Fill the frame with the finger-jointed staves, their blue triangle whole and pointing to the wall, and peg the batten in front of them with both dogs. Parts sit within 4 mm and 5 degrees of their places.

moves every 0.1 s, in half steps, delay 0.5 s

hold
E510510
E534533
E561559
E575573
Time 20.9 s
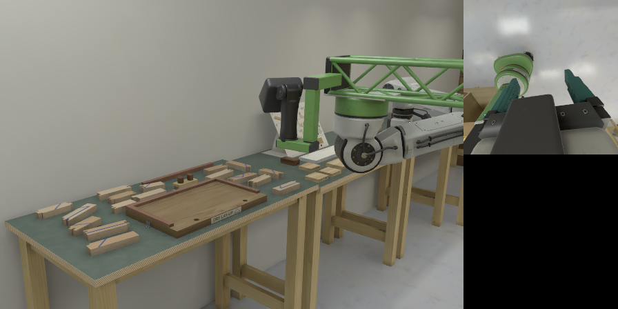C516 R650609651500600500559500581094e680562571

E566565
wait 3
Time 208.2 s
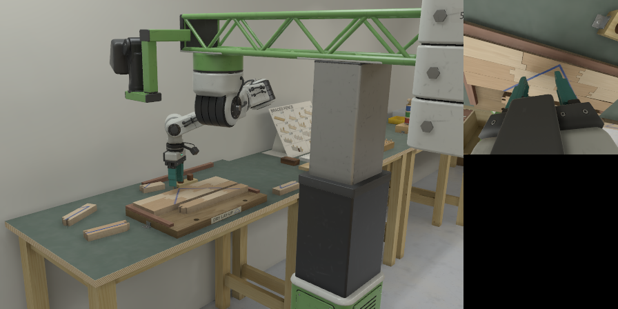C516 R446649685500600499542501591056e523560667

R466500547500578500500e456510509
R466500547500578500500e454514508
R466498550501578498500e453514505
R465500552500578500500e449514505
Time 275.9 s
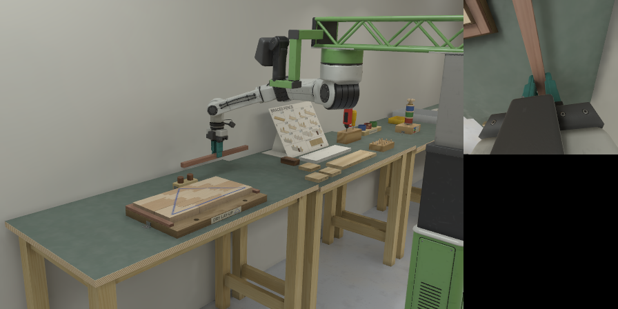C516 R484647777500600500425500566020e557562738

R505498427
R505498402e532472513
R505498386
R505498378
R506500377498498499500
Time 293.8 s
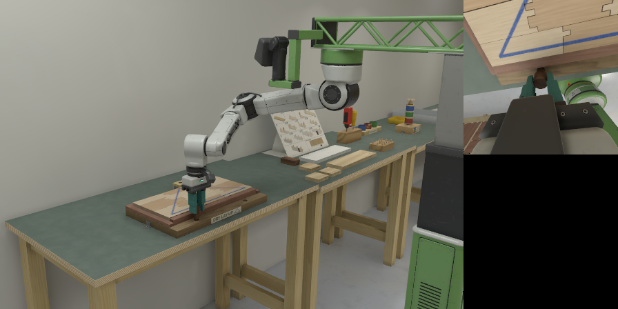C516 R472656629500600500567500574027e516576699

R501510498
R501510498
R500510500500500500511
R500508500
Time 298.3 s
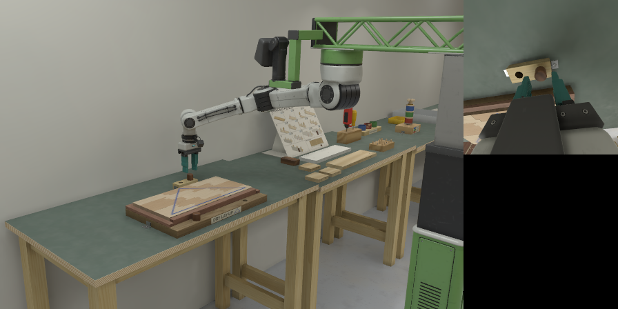C516 R456656742500600500567500574044e536574724

R500498500500502500460
R500498500500502500460
R500500500500500500460
R500500500
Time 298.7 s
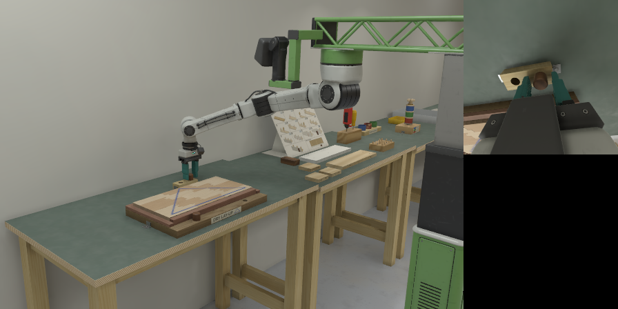C516 R456662741500600500567500574044e536575723

hold
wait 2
R500498500500500500460
R500498500500500500467
hold
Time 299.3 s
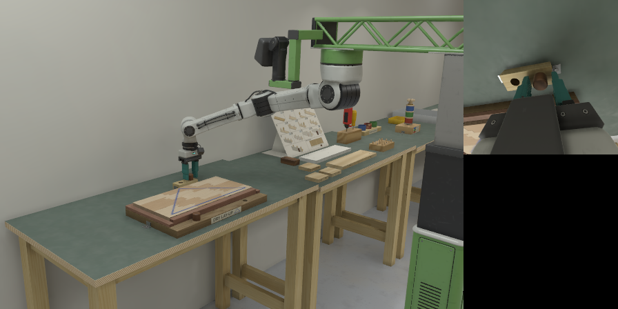C516 R456662742500600500568500574044e536576723

hold
hold
hold
hold
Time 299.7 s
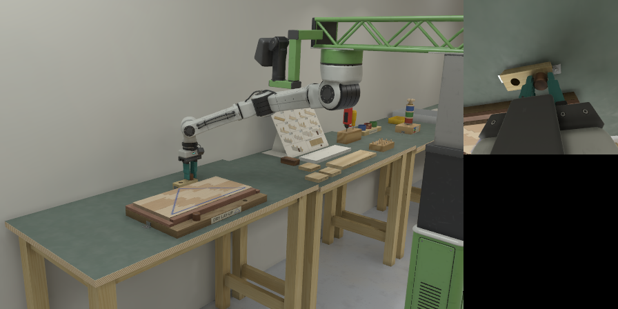C516 R456662741500600500568500574027e535576723

R500478500
R503454499
R507436492
R516432484
R538444457e545454542
R562462432e565456548
R581482415e573470546
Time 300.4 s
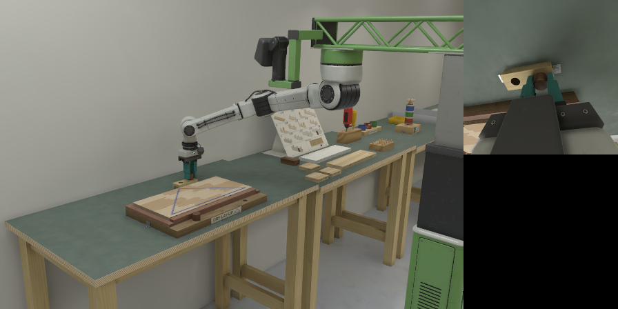C516 R456659742500600500568500574027e537573724

R586494409e564484537
R587500407e558492528
R586500406e552494523
R587500404e541496517
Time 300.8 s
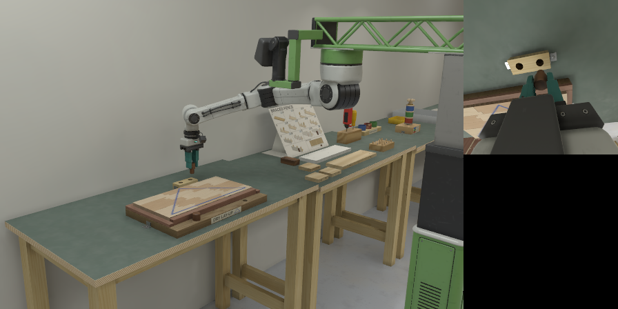C516 R462647735500600501568500574027e547564733

R587502404
R586500406
R586500406e522512506
R582502409e512512502
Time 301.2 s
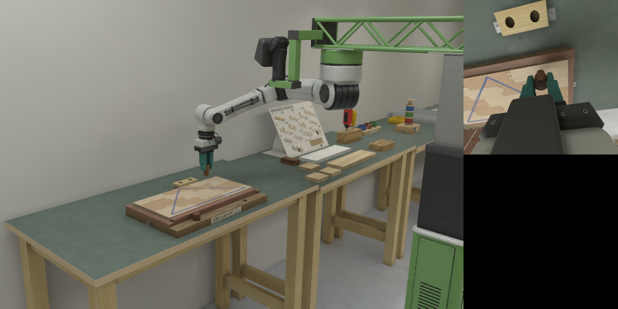C516 R480645716500600501568500574027e560561740

R578506416e506514501
R564512433e500526496
R544516451e499524497
R524522474e496520495
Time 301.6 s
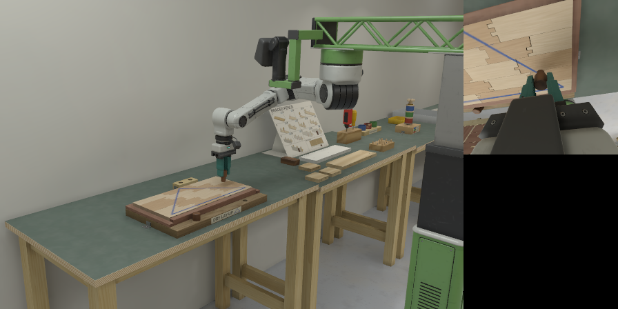C516 R498645696500600500568500573027e567562742

R509522489e498520496
R501512498
hold
R499500502
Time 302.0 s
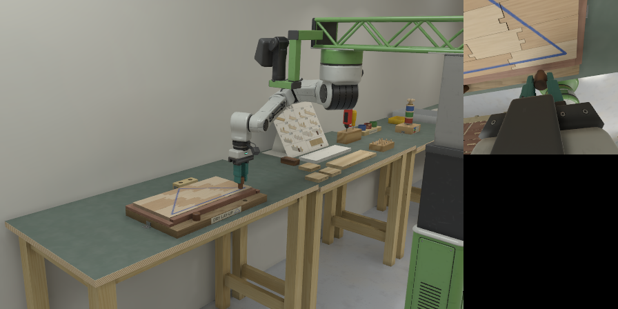C516 R513647680500600500568500573027e568567742

hold
hold
hold
hold
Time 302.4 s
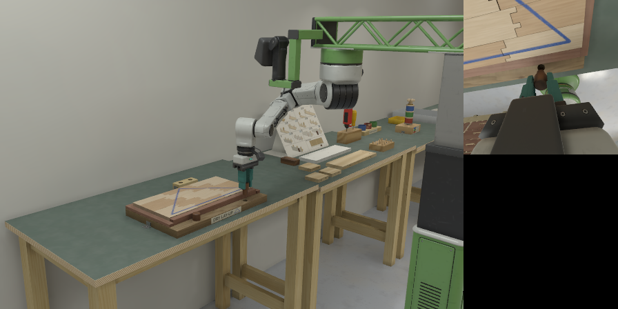C516 R515650677500600500568500573027e568569741

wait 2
R500502500
R502506501
R503510499
R503512499
R501512498
R500510500
R500510500
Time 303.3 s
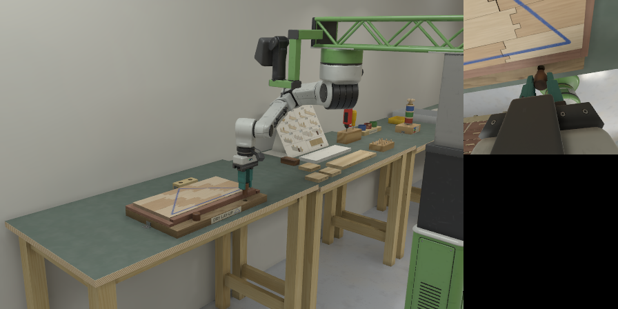C516 R515651678500600500568500574027e568570741

R500510500
R500510500
R500512500
R500512500
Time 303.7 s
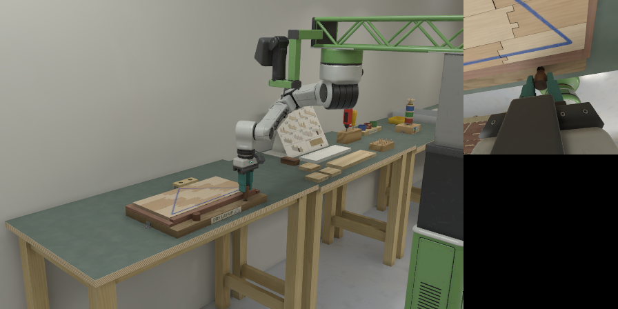C516 R515654677500600500568500573027e568572741

R500510500
R501510498
R501512498
R501512498
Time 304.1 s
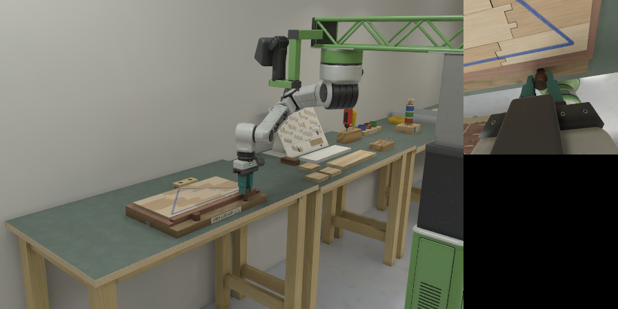C516 R515656678500600500568500574027e568573741

R501510498
R501510498
R501512498
R501512498500500500511
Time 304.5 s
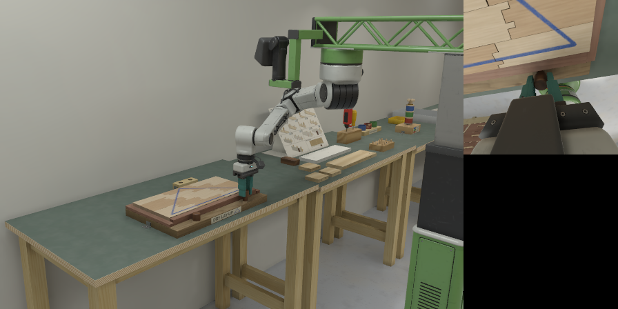C516 R515659678500600501568500573027e568575740

R501508498
hold
hold
hold
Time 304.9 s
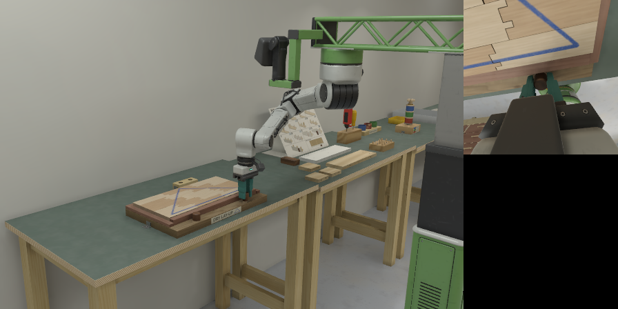C516 R515661678500600501568500574027e568577740

hold
hold
hold
R499480502e494478503
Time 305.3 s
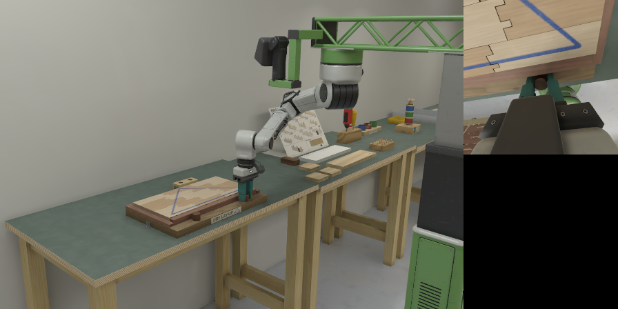C516 R515662677500600501568500574037e568578740

R500456500e494466506
R496426495e492452507
R489406487498500499533e482442503
R475400474e464436498
R466406462
R464422459
